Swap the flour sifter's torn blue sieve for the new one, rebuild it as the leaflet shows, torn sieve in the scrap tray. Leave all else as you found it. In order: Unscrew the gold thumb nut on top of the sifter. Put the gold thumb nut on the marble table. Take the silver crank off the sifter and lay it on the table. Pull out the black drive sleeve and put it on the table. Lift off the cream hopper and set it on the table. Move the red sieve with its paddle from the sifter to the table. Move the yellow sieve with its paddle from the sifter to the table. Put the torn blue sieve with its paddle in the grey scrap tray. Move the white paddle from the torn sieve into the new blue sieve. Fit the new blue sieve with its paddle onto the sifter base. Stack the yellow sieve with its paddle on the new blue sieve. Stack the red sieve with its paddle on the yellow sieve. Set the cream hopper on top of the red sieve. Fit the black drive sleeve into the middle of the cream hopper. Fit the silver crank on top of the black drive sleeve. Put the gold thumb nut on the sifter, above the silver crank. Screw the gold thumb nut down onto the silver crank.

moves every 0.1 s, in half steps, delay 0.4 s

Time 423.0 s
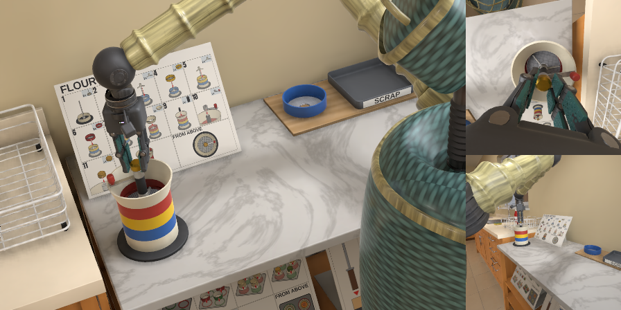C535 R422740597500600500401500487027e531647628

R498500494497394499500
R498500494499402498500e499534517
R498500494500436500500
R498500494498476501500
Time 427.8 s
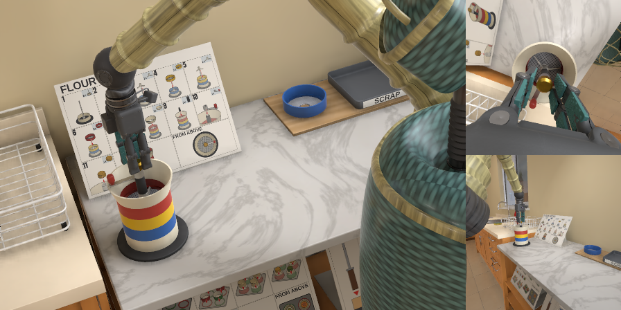C535 R422741596500600500546500411027e510613555

R499498503500408500500e527498573
R499496503500394500500
R499496503500392500500
R498496501499390498500e530510589
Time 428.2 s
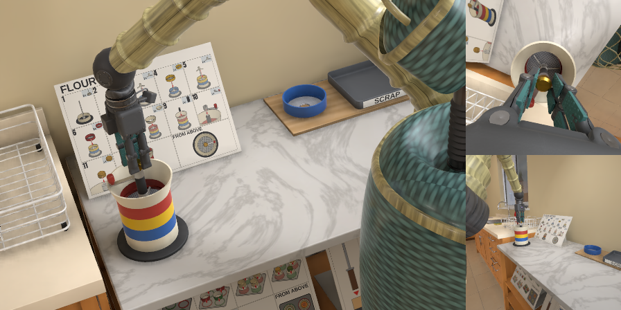C535 R422741596500600500562500422027e511613559

R498496501499390498500
R498496501497390499500
R500496500497390499500
R500498500498392501500e527530582
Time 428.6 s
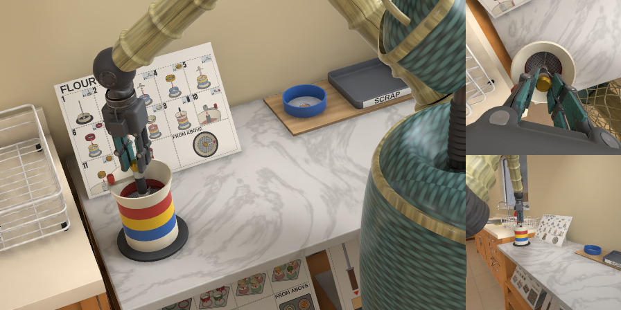C535 R421741596500600501600500490027e517614576

R500498500498390501500
R500498500497392499500e522538577
R499498498497394499500
R499498498498394501500e518542566
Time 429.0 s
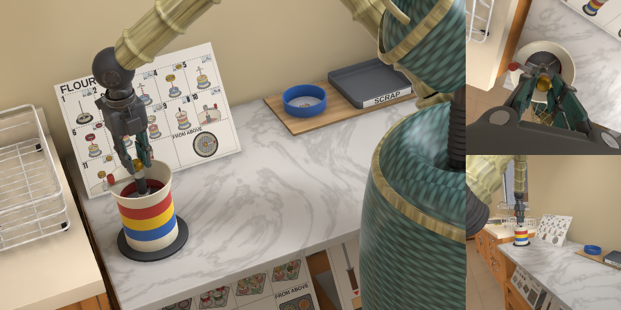C535 R421741597500600501574499567027e523619593

R499498498498394501500
R499498498498392501500e514546561
R499498498498392501500
R499498498498394501500e510546549
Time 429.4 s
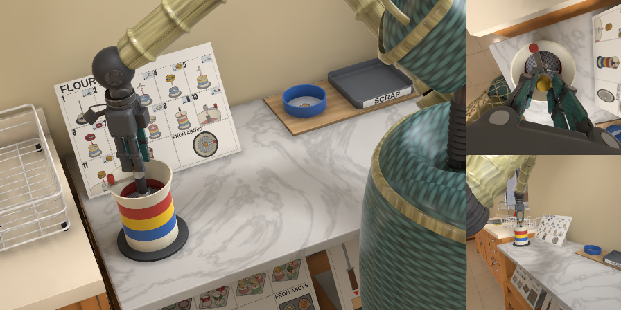C535 R421741597500600500501500600027e527627608

R499498498499392498500
R499498496497392499500e508546542
R499498496497392499500
R499498496498394501500e506544536
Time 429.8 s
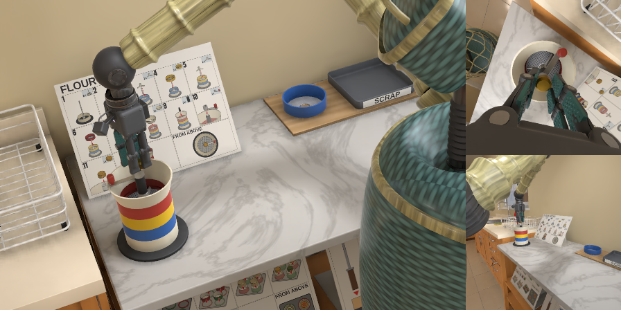C535 R422740597500600501427500569027e529637620

R499498496498392501500
R499500496497392499500e504542530
R499500496500392500500
R499500496500396500500e501538523
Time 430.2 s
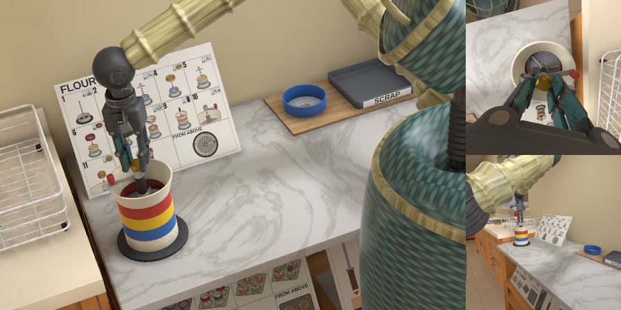C535 R422740597500600501400500494027e531646628

R498500494499398498500
R498500494497398499500e500536519
R498500494498404501500
R498500494498440501500
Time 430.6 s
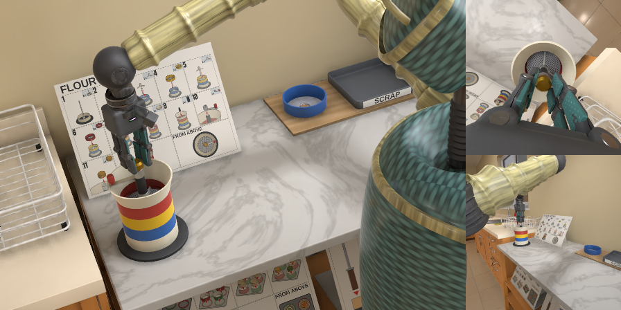C535 R422740597500600501436500423027e532654633

hold
R498500494500496500500
hold
hold
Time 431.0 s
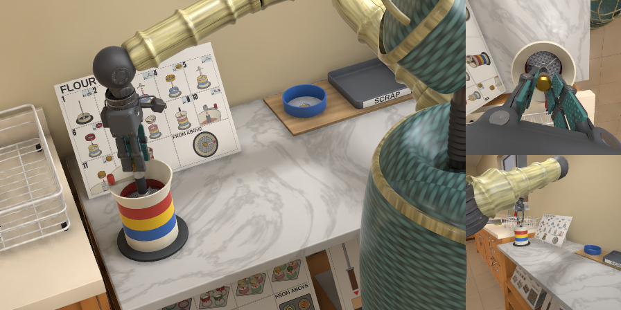C535 R422740597500600500495500400027e532660636

R498490494
R498480494
R498470494e502494499
R498464494
R500470494
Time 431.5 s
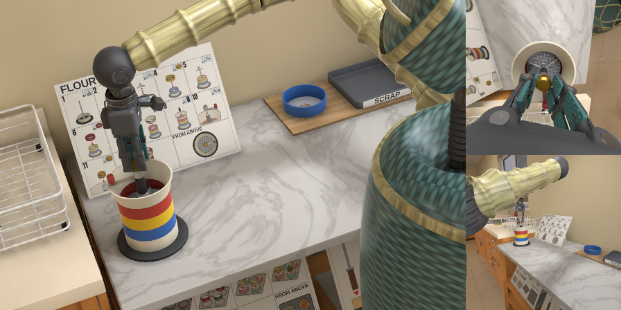C535 R422740597500600500497500400027e532660636

R501472496
hold
hold
hold
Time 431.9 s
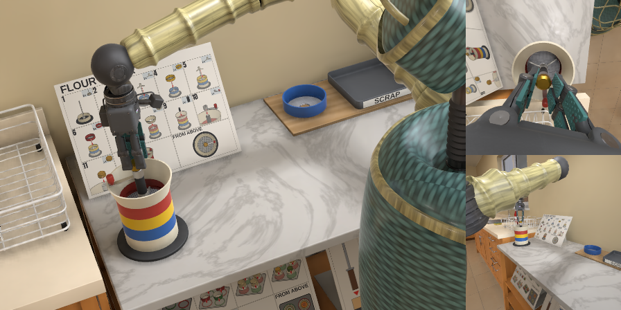C535 R421738597500600500497500400026e532659636

hold
hold
R499500498500500500519
hold
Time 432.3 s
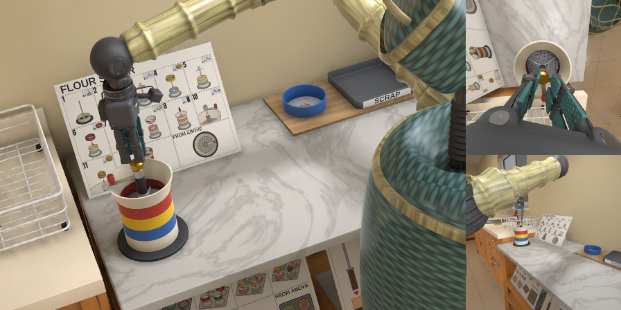C535 R421735597500600500497500400021e532658636

R500500500
hold
R500498500500516500500
R500502500500556500500
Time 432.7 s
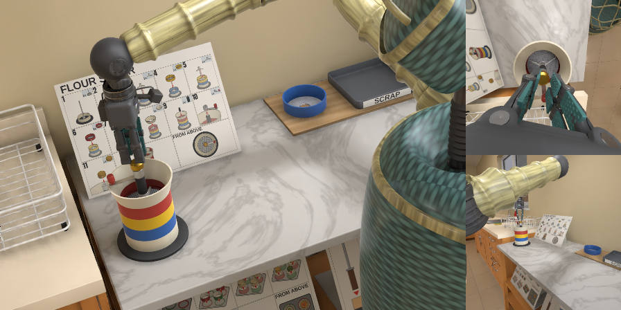C535 R421735597500600500497500400026e532658636

R500502500500590500500e499474485
R501500497501600502500
R502502499501602502500e501470483
R500502500500604500500
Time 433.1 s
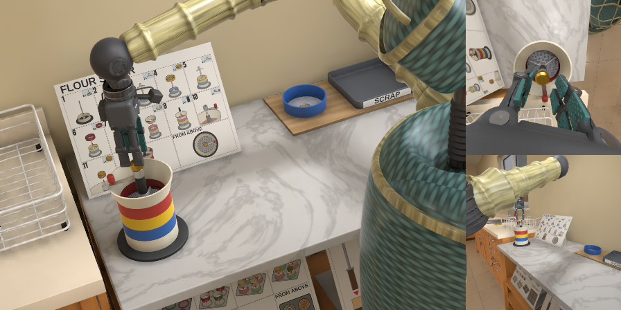C535 R421735597500600500486500401040e532656635

R500504500500608500500e496466476
R500502500500608500500
R502502499500608500500e497462473
R500500500501608502500
